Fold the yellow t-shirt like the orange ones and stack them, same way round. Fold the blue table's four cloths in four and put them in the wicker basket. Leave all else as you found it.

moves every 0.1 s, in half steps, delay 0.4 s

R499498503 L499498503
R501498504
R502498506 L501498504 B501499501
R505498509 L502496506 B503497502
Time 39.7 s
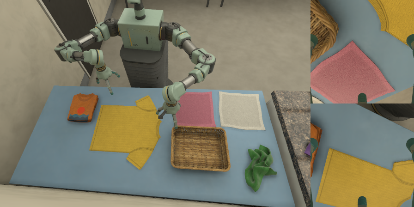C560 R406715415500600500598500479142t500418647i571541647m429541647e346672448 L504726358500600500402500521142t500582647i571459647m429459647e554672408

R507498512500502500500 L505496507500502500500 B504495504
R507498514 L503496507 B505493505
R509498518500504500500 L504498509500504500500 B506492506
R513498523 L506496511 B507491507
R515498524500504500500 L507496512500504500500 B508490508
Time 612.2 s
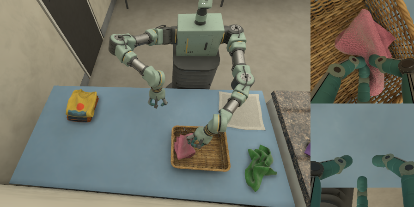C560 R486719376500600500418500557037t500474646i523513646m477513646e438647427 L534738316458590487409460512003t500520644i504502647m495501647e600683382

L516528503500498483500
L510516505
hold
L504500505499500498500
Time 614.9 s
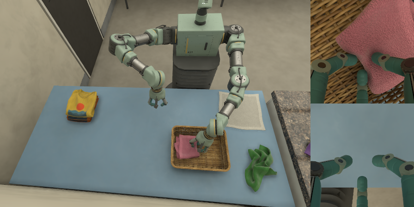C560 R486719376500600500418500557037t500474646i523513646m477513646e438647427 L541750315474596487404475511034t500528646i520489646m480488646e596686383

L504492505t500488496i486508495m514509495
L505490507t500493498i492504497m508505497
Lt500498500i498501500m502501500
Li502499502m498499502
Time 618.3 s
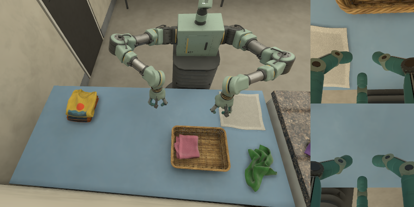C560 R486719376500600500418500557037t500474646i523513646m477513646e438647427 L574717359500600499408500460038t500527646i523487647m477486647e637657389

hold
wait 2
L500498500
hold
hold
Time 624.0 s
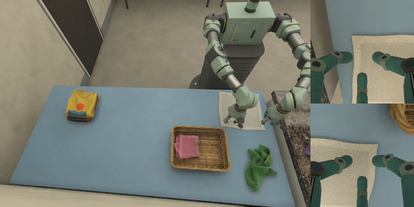C560 R594736350500600500418500557037t500474646i523513646m477513646e568667416 L646736346500600500409500458038t500527646i523487647m477486647e687672404

hold
R498498507 L500498506
hold
hold
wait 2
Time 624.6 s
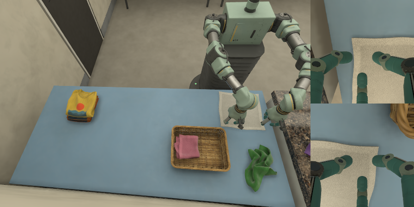C560 R595737350500600500418500557037t500474646i523513646m477513646e569668416 L646737345500600500409500458038t500527646i523487647m477486647e686673404

R497506503500502500500 L500504500
R494516500 L498514494
R491528499500504500500 L494528489500502500500
R490536497501504502500 L493536486
R490542497501506502500 L493542488
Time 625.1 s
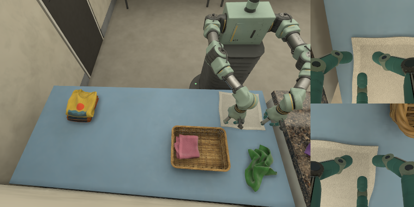C560 R594737350500600500418500557037t500474646i523513646m477513646e568668416 L646737345500600500409500458038t500527646i523487647m477486647e687673404

R493546498 L497544493500502500500
R494546502498504501500 L499544498
R497542503 L501544502
R498536505 L500538504
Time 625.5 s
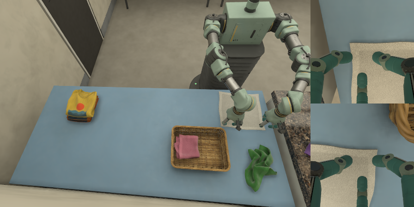C560 R593742349500600500419500559037t500474646i523513646m477513646e569670415 L645742343500600500409500459038t500527646i523487647m477486647e683676404

R500530504 L500530506498500501500
L502518506
R500508504
hold
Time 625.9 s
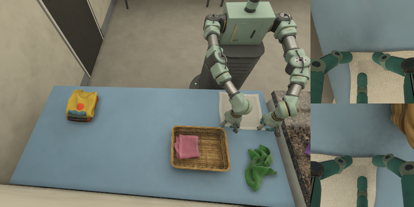C560 R592749348500600500420500561037t500474646i523513646m477513646e570676415 L644749341500600501409500460038t500527646i523487647m477486647e678681404

R500498506
hold
hold
hold
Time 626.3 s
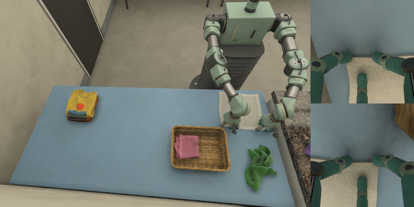C560 R592753348500600500421500561037t500474646i523513646m477513646e570678415 L644752341500600500408500460038t500527646i523487647m477486647e678684404

hold
R500496506 L502496510
hold
hold
L503496507
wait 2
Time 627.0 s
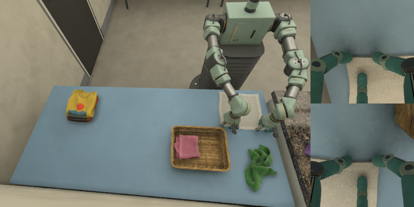C560 R592753348500600500421500561037t500474646i523513646m477513646e570678415 L644753341500600500409500460038t500527646i523487647m477486647e678684404

hold
L500498506
R500500506 L500502506
R500504506 L500504506
R500506504 L502506506
R500508504 L502506506
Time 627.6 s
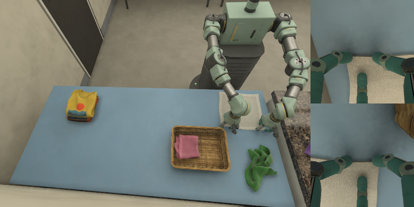C560 R592753349500600500421500561037t500474646i523513646m477513646e570678415 L645752342500600500409500460038t500527646i523487647m477486647e679684404

R500506504 L502508506
R500508506 L503508507
L502508506
L502508506
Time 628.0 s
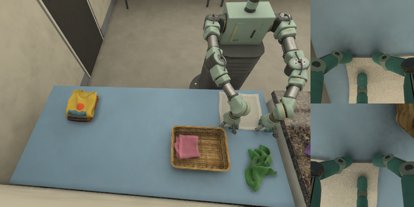C560 R592753349500600500421500561037t500474646i523513646m477513646e570679415 L644753342500600500409500460038t500527646i523487647m477486647e678684404

hold
Lm499500501
hold
Rm498501502
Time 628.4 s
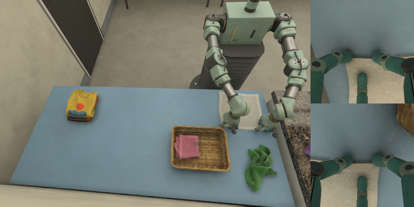C560 R592754349500600500421500561037t500473646i523513646m478513646e570679414 L645754342500600500409500460037t500527646i523487647m477487646e678685404

Lm499499502
Rt500504500i497499500m501500501 Lt500497500i496502500m501501501
Rt500505500i497498500m503499501 Lt500496500m502501501
R501504502 Lt500496500i496502500m503502501
Rt500505500i497498500m503498500 Lt500496500i496503500
Rt500505500i497498500m503498500 Lt500496500i496503500m503502501
Rt500505500i497498500m503498500 L501504504t500496500i496503500m503502501
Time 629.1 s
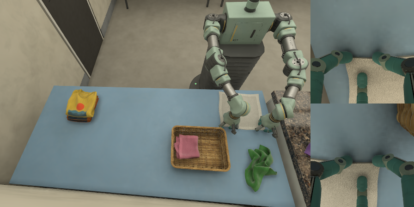C560 R592754349500600500421500561036t500474646i523513646m478513646e570680414 L645754342500600500409500460036t500526646i523487647m478487646e677685404

Rt500505500i496498500m503499501 Lt500496500i495502500
Rt500505500m502499501 Lt500496500i495502500m502502501
Rt500505500i496498500m502499501 Lt500496500i495502500m503502501
Rt500505500i496498500m502499501 Lt500495500i495503500
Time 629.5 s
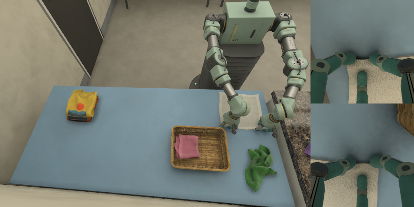C560 R592754349500600500421500561026t500481647i519511646m481511646e571680414 L644754342500600500409500460026t500521646i518490647m481489646e677685404

Rt500505500m502499501 Lt500495500i495503500m503502501
Rt500505500i496498500m502499501 Lt500495500i495503500m503502501
Rt500505500i496498500m502499501 L503504503t500495500i495503500m503502501
Rt500505500i496498500m503499501 Lt500494500i494504499m503502501
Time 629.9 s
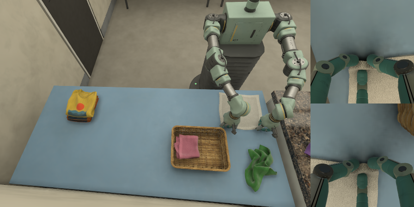C560 R592754349500600500421500561017t500486647i516509646m484509646e571680414 L644754342500600500409500460016t500517646i512493647m485491646e677685404

Rt500506499i496498500m503498501 Lt500493499i493504498m499499500
Rt500507499i496497500m499500501 Lt500492496i490506494m507504496
Rt500503499i496497500 Lt500479488i474515481m523513485
R498504505i495497500 L502504506t500469478i464522465m535519471
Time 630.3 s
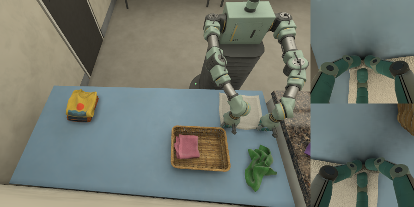C560 R592754349500600500421500561009t500491647i512507646m487508646e571680414 L644754342500600500409500460009t500513647i509494648m488493646e678685404

R498504505i495497499 Lt500467475i461524459m537520466
Ri494497499 L502504506t500468476i461524460
Ri494497499 Lm536518467
Rt500508496i492495495m507497497
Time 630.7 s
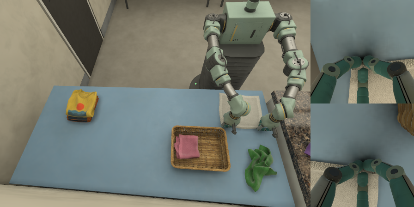C560 R593754349500600500421500561004t500494648i508505647m488508647e571680414 L645754342500600500408500460006t500511648i507494648m488494646e677685404

Rt500520488i477487482m522488486
Rt500531478i466480466m534481473
R500502504t500533474i463478460m537479467 L502506506
R500502504
R500504504
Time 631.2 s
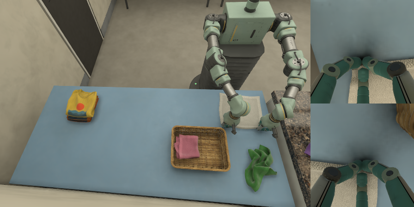C560 R592754349500600500421500561002t500494648i505503648m487507646e570679414 L644754342500600500409500460003t500509646i506494648m490497645e678685404

L503504507
hold
Rm535479468 L503506507
R500504504 L502506506
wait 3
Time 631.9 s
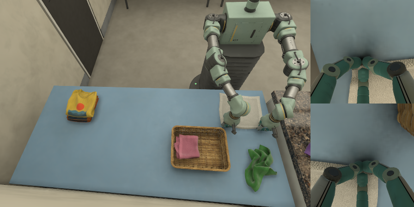C560 R592754349500600500421500561000t500495647i505504647m488507646e570680414 L644754342500600499409500460003t500509646i507494648m490497645e678685404

R500506504
hold
R500504504 L502504506
hold
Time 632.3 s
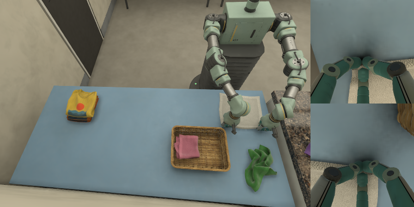C560 R592754349500600500421500561000t500495647i505504647m488507646e570680414 L644754342500600499409500460003t500509646i506494648m490497645e678685404

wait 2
R500494504 L503494507
R501482508 L502484510
R502470510 L503470514
R502456516 L503456518
R503448525496500500500 L503446525496500501500
R503444531494500500500 L506444532494500502500
R505444541490500502500 L507442540490500502500
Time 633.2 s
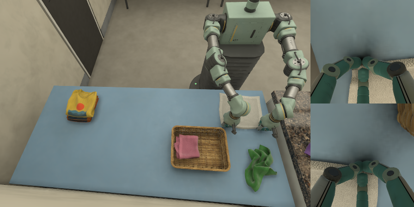C560 R592754349500600500421500561000t500495647i505504647m488507646e570679415 L644754342500600500409500460003t500509646i506494648m490497645e678685404

R506444549488500502500 L508444550488500502500
R507448559488500502500 L509448559485500501500
R509452563485500501500 L509452565486500503500
R508460567485500501500 L508460567486500503500
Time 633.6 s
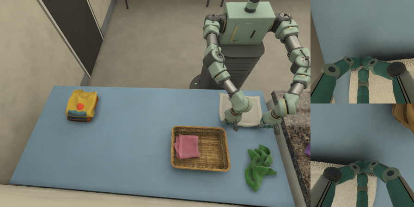C560 R593747351500600498421501561000t500495647i505504647m488507646e565672416 L645747344500600498408499460003t500509646i506494648m490497645e686679403

R508464567485500501500 L508466567486500503500
R508470567485500501500 L508472567485500501500
R509476565485500501500 L510476567485500501500
R509480563487500500500 L509480563487500500500
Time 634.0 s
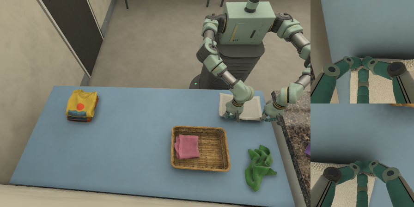C560 R594739359498600492420504560000t500495647i505504647m488507646e555663420 L646739352499600491409495460003t500509646i506494648m490497645e700672404

R507484559489500500500 L509484559488500502500
R507488553490500502500 L506488551490500502500
R506492545492500501500 L506492545
R505496530 L505494530496500501500
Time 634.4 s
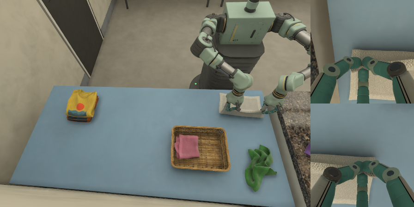C560 R595734368497599484420508560000t500495647i505504647m488507645e547656425 L647735361498599484409491460003t500509646i506494648m490497645e710667407

L502496516498500501500
hold
hold
L501498502
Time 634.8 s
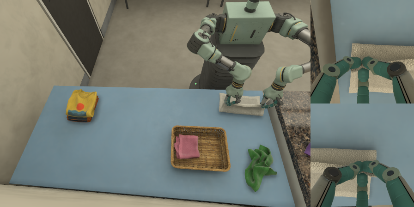C560 R597732377497597477420511559000t500495647i505504647m488507645e543652428 L649732370497597477409487461003t500509646i506494648m490497645e716666409

hold
hold
hold
R500498500 L500498500
L499498498
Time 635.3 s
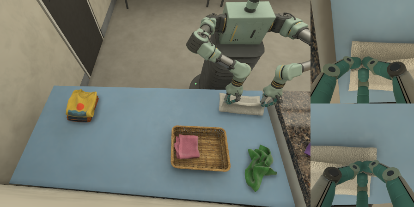C560 R597732379497597476420512559000t500495647i505504647m488507645e542652428 L649732372496597476409487461003t500509646i506494648m490497645e717665409

hold
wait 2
R501500515496500501500 L503500514496500500500
R504502528492502501500 L507504525492500501500
R507508542485502501500 L511510541487500500500
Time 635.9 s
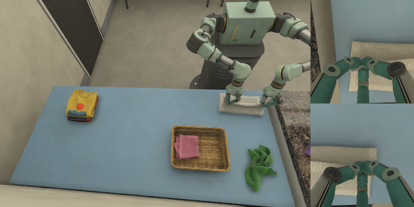C560 R597732379497597476420512559000t500495647i505504647m488507645e542652428 L649732372496597476409487461003t500509646i506494648m490497645e717666409

R509514552484502502500 L514514548484502502500
R511522558480502503500 L514522555481502501500
R510530560480502503500 L515530556479502501500
R509540559480502503500 L514540555479500501500
